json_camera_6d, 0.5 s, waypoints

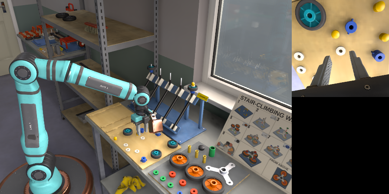R -20 188 1427, 2 87 49, 80 -31 52, 38. Base. Camera 924, -2 -87 -49
{"arm": {"position": [-0.020, 0.188, 1.427], "rotation": [-0.605, -0.386, 0.697, 0.796, -0.310, 0.519], "gripper": 0.038}, "base": [0.000, 0.000, 0.000]}

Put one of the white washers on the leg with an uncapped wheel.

{"arm": {"position": [-0.017, 0.222, 1.444], "rotation": [-0.605, -0.379, 0.701, 0.796, -0.311, 0.519], "gripper": 0.038}, "base": [0.000, 0.000, 0.000]}
